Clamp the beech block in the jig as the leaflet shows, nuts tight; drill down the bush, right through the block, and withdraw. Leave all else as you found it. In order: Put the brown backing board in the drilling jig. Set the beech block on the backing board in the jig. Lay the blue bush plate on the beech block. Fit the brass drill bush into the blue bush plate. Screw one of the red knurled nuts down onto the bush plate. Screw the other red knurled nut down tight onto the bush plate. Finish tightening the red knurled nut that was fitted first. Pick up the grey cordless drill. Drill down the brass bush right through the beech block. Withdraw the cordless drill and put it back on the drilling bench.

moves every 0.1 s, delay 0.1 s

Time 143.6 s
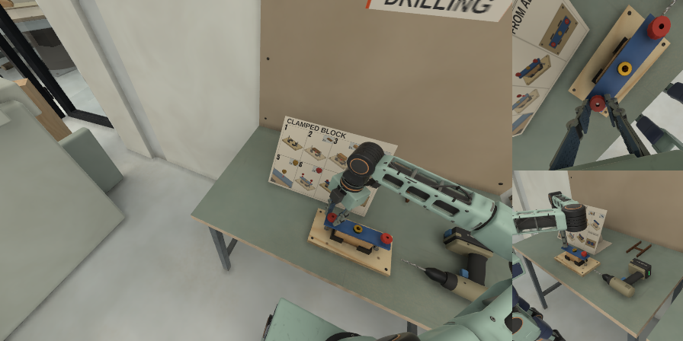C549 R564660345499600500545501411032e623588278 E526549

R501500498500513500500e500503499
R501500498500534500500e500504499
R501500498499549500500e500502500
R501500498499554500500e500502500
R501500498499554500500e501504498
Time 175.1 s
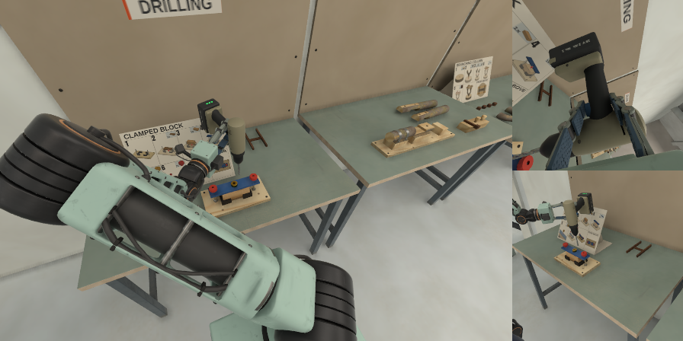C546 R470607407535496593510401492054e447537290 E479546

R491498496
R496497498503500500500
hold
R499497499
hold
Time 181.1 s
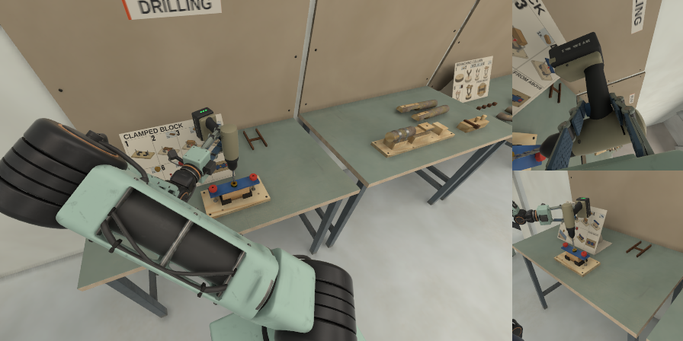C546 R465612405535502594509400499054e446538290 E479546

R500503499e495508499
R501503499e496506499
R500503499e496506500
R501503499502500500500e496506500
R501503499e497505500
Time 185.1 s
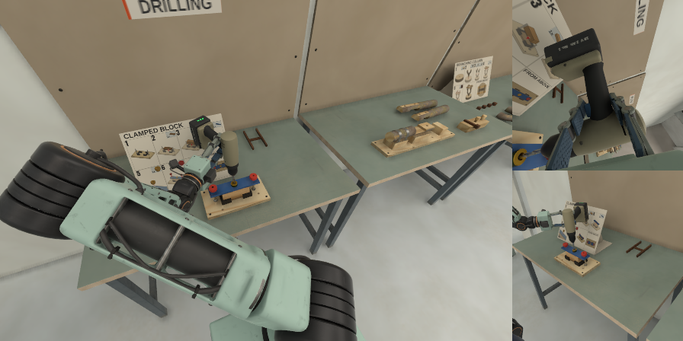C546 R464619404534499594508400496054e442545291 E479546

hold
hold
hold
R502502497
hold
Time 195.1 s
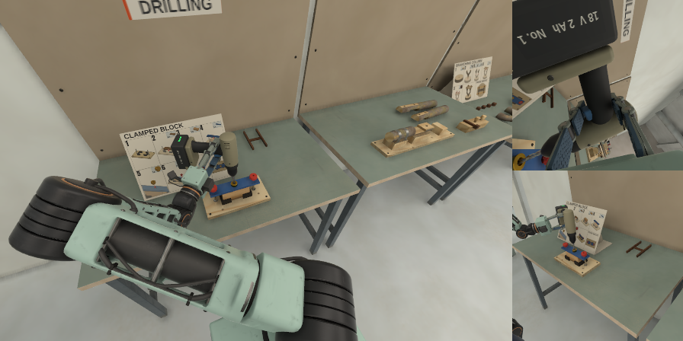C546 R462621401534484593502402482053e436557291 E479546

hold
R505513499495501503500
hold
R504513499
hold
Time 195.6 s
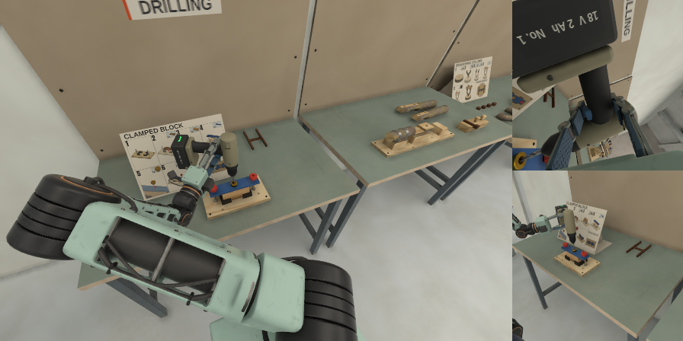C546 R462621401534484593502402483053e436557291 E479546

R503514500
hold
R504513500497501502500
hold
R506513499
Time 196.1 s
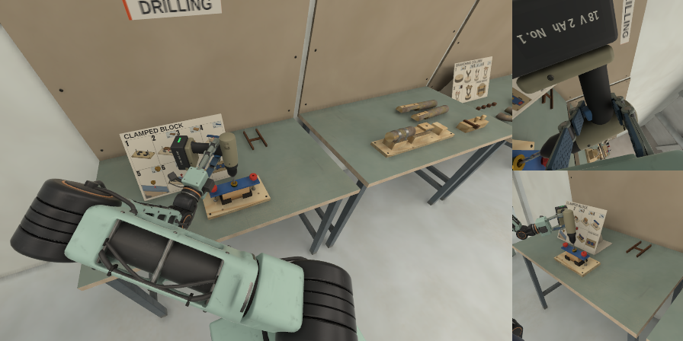C546 R461622401532482593501402481053e436559290 E479546

hold
hold
hold
hold
hold
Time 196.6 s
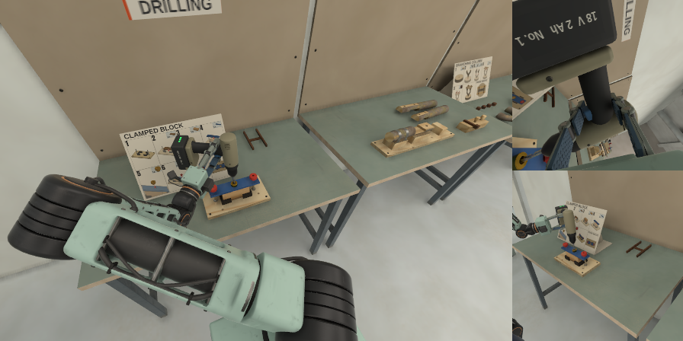C546 R462622401534485593502402483054e436557291 E479546

hold
hold
hold
hold
hold
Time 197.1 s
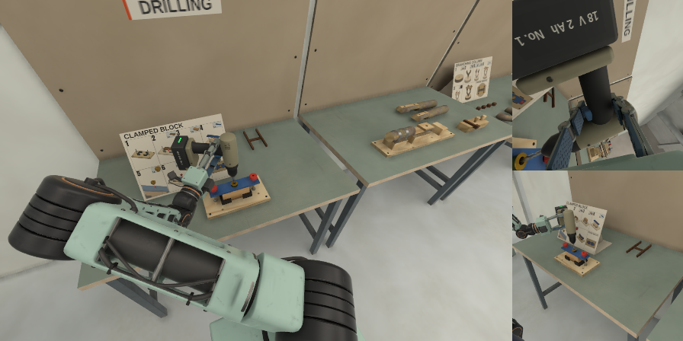C546 R462622401533483593501402482053e436558290 E479546

hold
hold
hold
hold
hold
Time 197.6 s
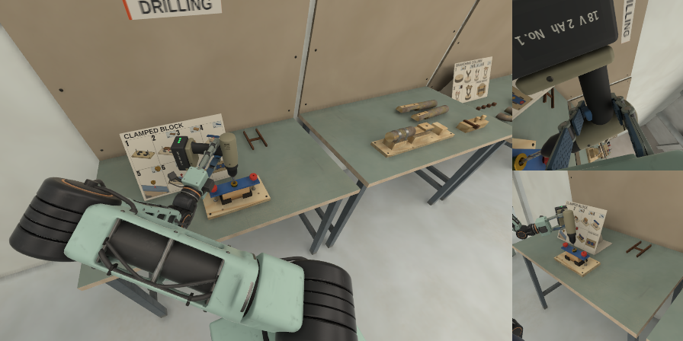C546 R462622401534484593501402482053e436558291 E479546

R504512500497501502500
hold
hold
hold
R504512499
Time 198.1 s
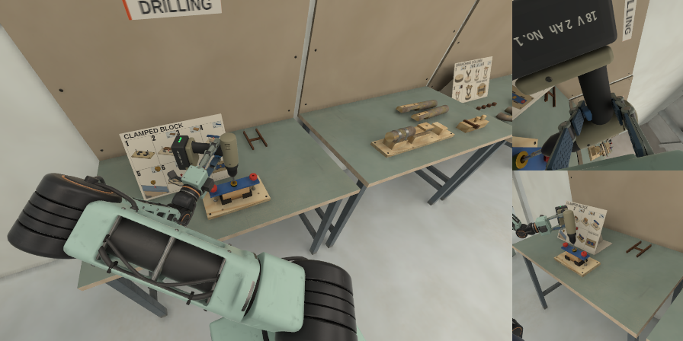C546 R462622401534485593502401483053e436557291 E479546

hold
R504513499
hold
hold
R504514500
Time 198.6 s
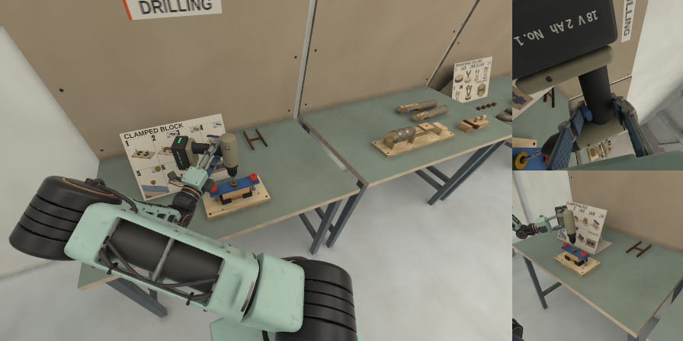C546 R462622401534484593502402482053e436558291 E479546

hold
hold
hold
R504517499497500500500
R504514500
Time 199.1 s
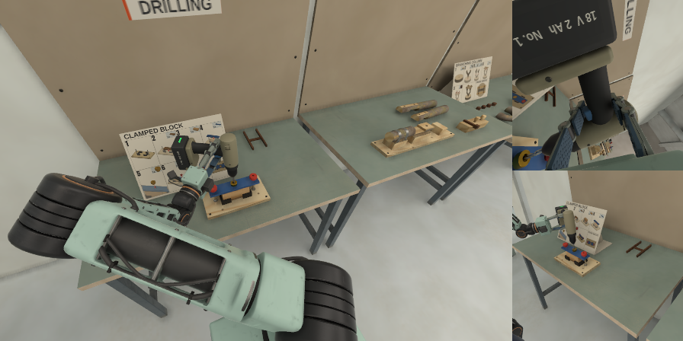C546 R462622401534485593503401483053e436557291 E479546

hold
hold
R505514499
hold
R504514499
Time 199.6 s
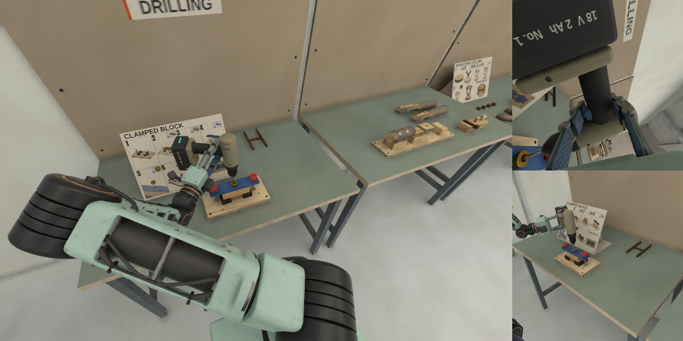C546 R462622401534486593502401484053e436557291 E479546

hold
hold
hold
hold
hold
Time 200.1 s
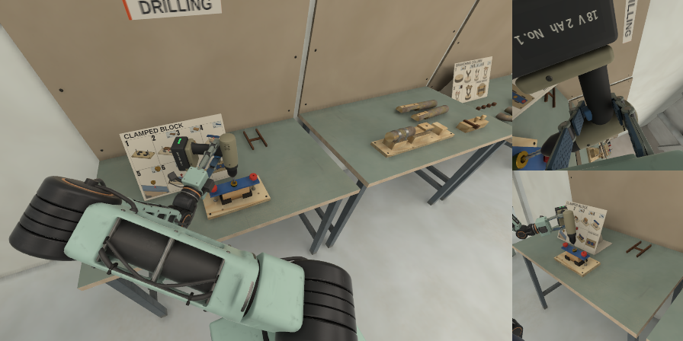C546 R462622401533485593501401483053e436557291 E479546

hold
hold
hold
hold
hold
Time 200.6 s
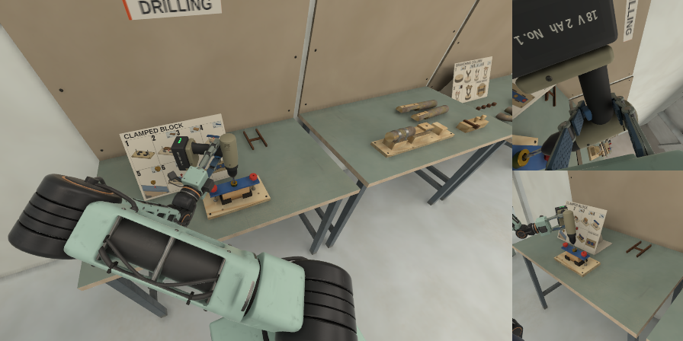C546 R462623401534485593502401484053e436557291 E479546

hold
R504514499
hold
hold
hold
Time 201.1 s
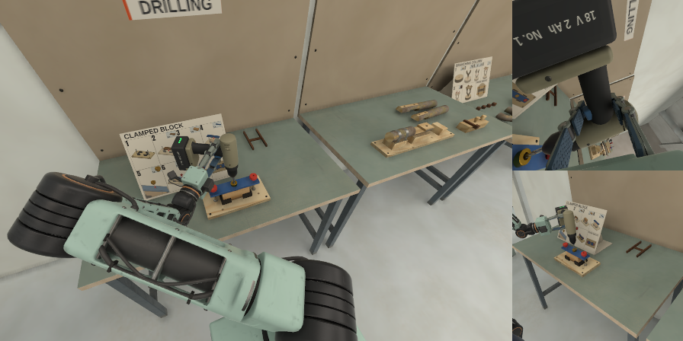C546 R462623401534486593502401484054e436557291 E479546

hold
hold
hold
hold
hold
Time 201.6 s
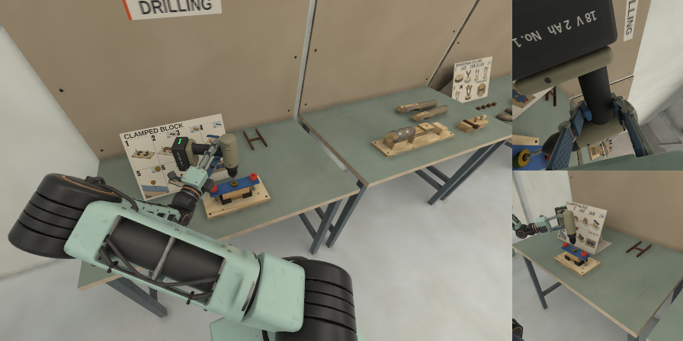C546 R462623401534486593502401484054e436557291 E479546

hold
hold
hold
hold
hold
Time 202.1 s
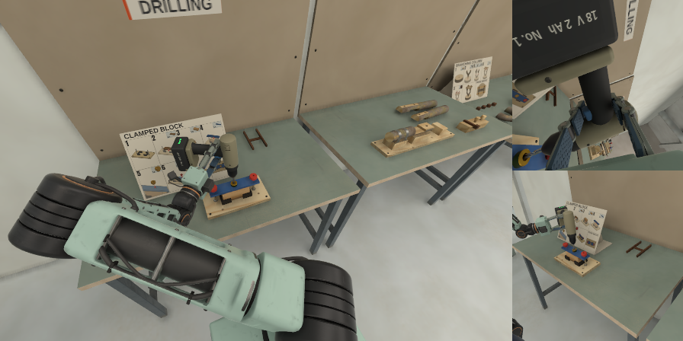C546 R462623401534486593502401485053e437557291 E479546

hold
hold
hold
hold
R504513499
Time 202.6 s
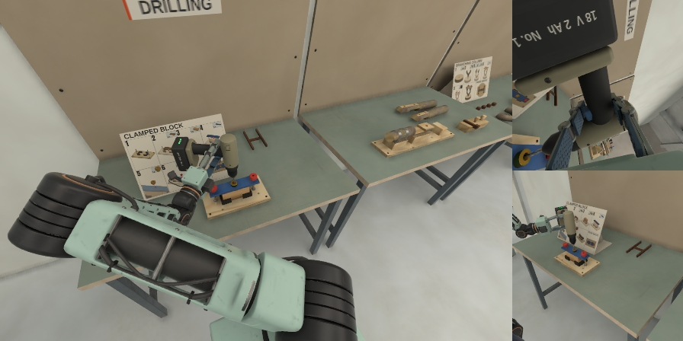C546 R462623401534487593503401485053e436557291 E479546

R504513499
hold
R504513499
R504513499
R504513499
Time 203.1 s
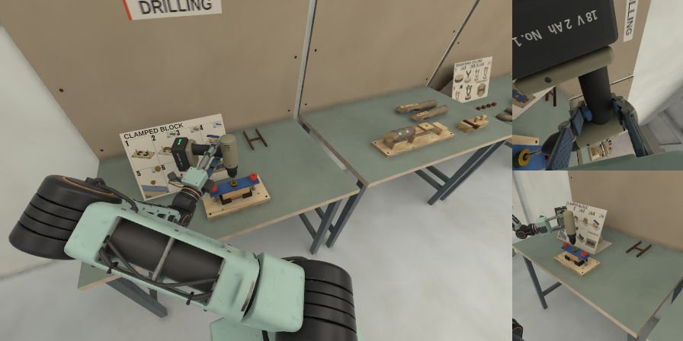C546 R462623401534486593502401484053e436557291 E479546

hold
R504514499
hold
hold
R504513499
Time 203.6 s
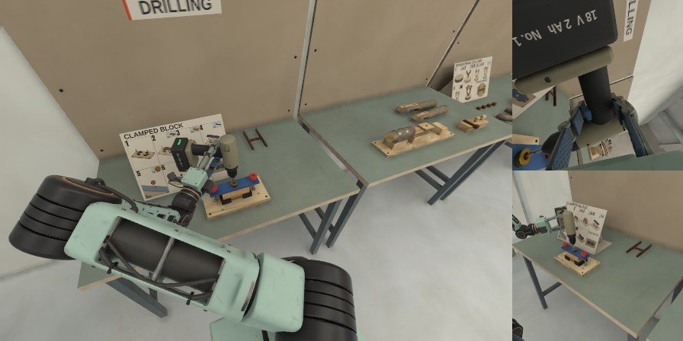C546 R462623401534486593502401484053e436557291 E479546

hold
R504513499
hold
hold
hold
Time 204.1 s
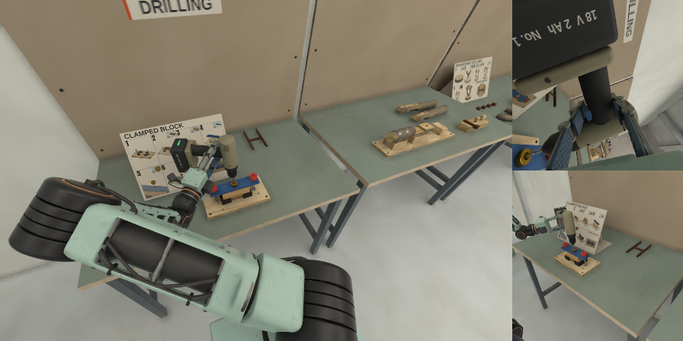C546 R461623400534485593501401484053e436558291 E479546

R503513499
hold
hold
R505513499
hold
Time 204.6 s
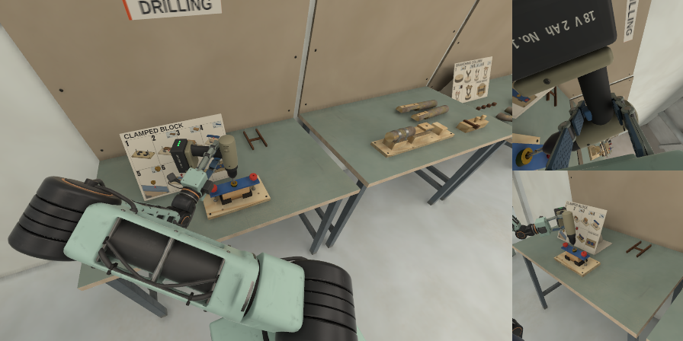C546 R461624400534486593502401484053e436558291 E479546

hold
hold
hold
R503513499
hold
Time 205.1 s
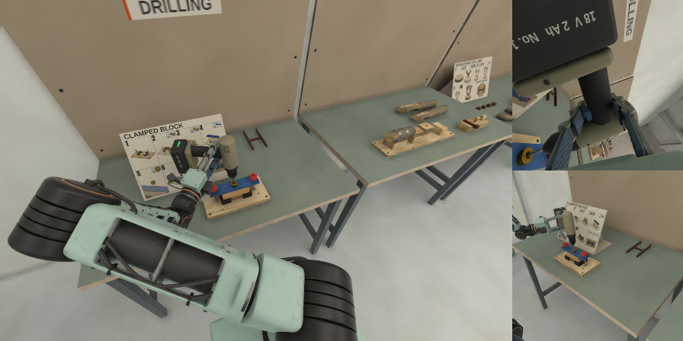C546 R461624400533485593502401484054e436558290 E479546

hold
hold
hold
hold
hold
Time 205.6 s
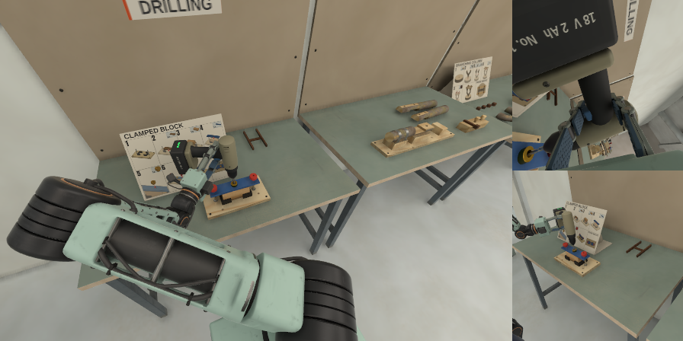C546 R461624400534486593502401485053e436557290 E479546

hold
hold
hold
hold
hold
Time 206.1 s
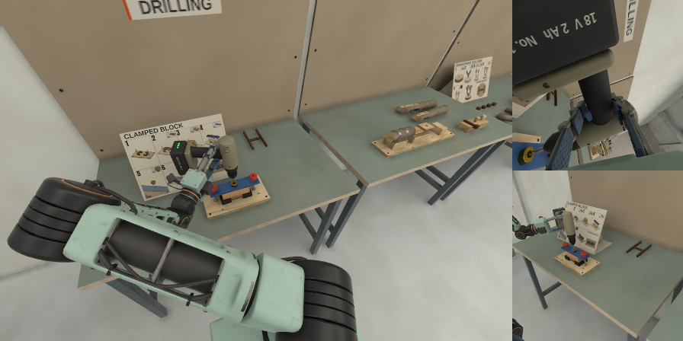C546 R461624400534485593501401484054e436558290 E479546

hold
hold
hold
hold
hold
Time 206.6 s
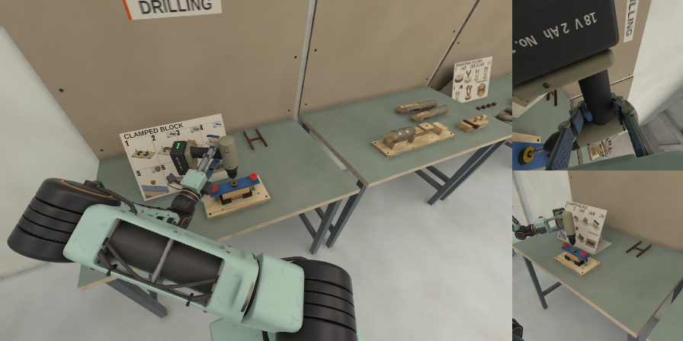C546 R461624400534486593502401484053e436558290 E479546

hold
hold
hold
R504512500
R504512500
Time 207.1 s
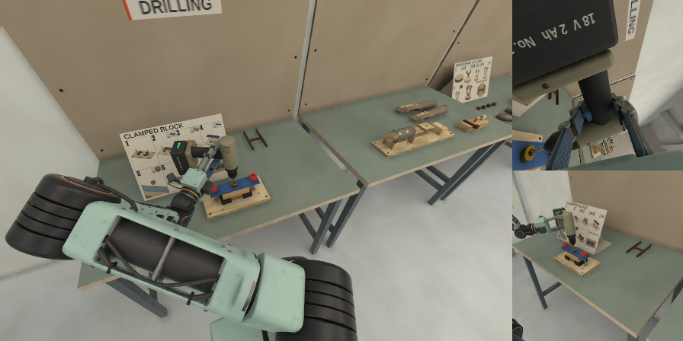C546 R461624400534486593502401485054e436557290 E479546

R505512500
R505513500
hold
hold
R505514500
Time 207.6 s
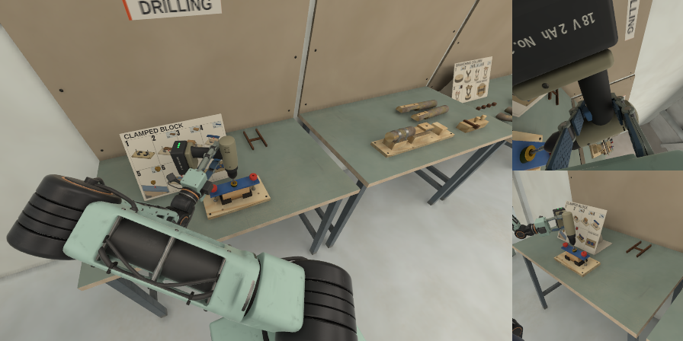C546 R461624400534486593502401484054e436558290 E479546

hold
hold
hold
R506513500
hold
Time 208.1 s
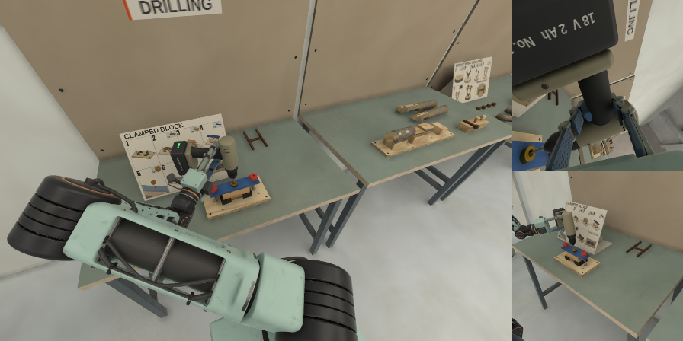C546 R461624400534486593502401485053e436558291 E479546

hold
R506514500
hold
hold
hold
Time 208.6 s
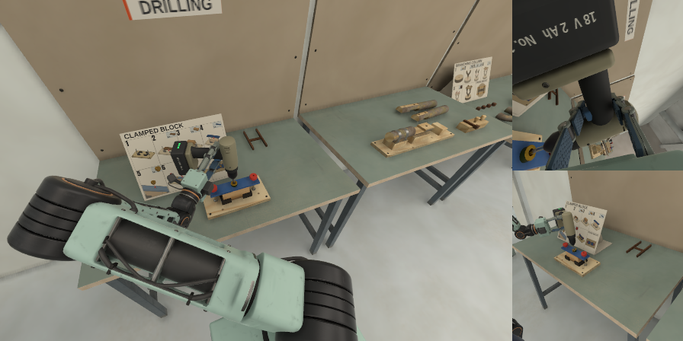C546 R461624400534487593502401485053e436557291 E479546

hold
hold
R506514500
hold
hold
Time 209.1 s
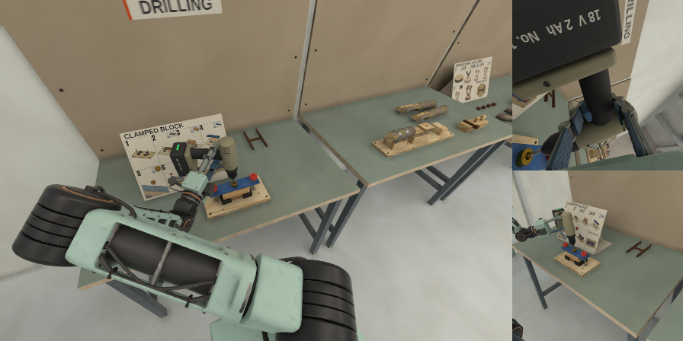C546 R461625399532483593500402482053e435561290 E479546

hold
R505514500
hold
R506514500
hold
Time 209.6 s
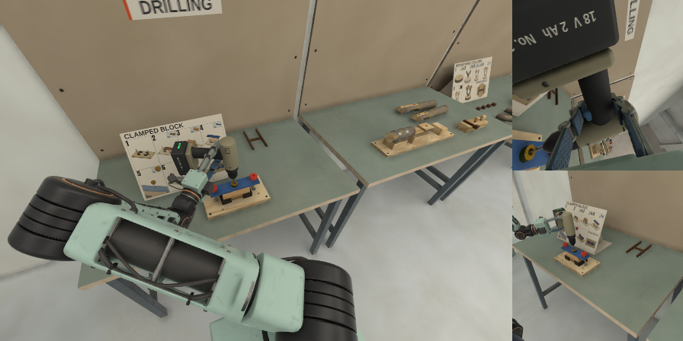C546 R462625399534486593502401485053e436558291 E479546

hold
hold
hold
hold
hold
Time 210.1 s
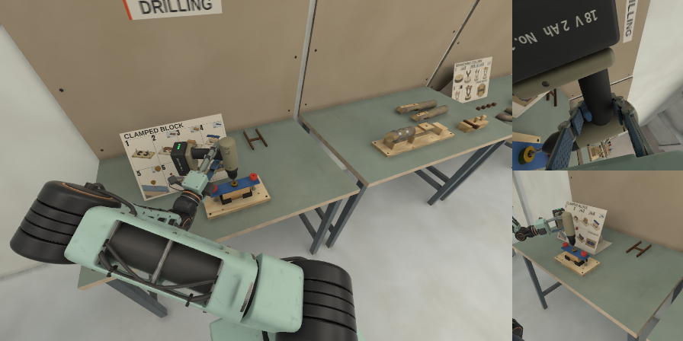C546 R462625400534486593502401484054e436558291 E479546

hold
hold
hold
hold
hold
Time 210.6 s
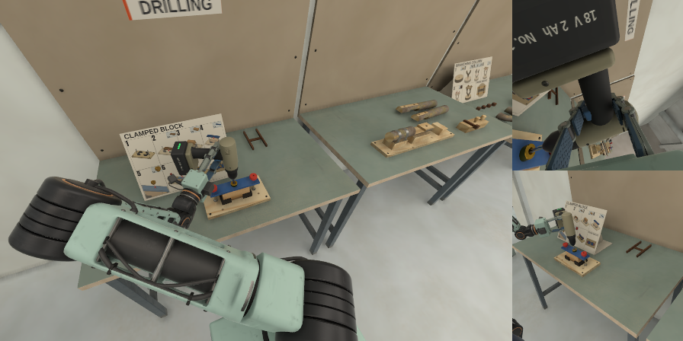C546 R462625400534487593502401485054e436558291 E479546

hold
hold
R506515500
R506512500
R505513500e497508498
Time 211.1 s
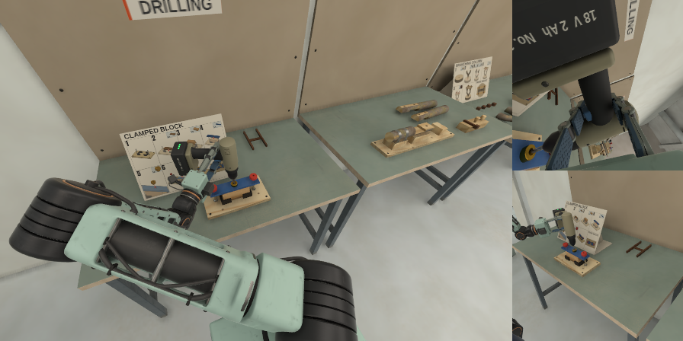C546 R462625400534486593502401484053e436558291 E479546

Re497508499
hold
hold
hold
hold
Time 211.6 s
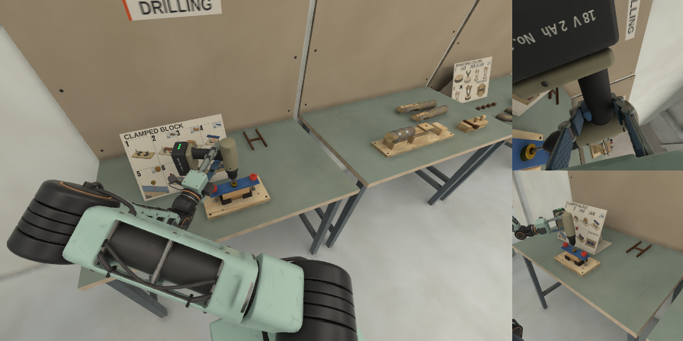C546 R462626399534486593502401485053e435559290 E479546

hold
R505513501
hold
R505513500
hold
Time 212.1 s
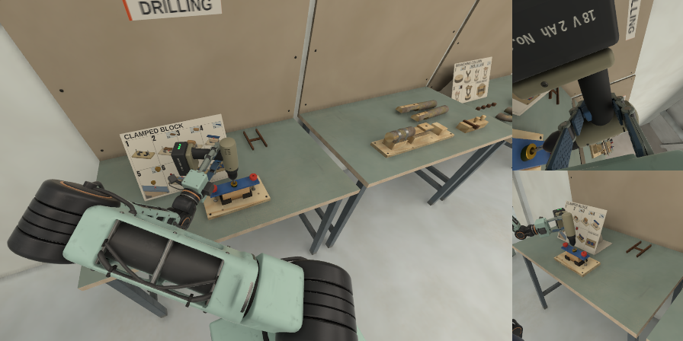C546 R462626400534487593503401486053e435559290 E479546

R505514500
hold
hold
hold
hold
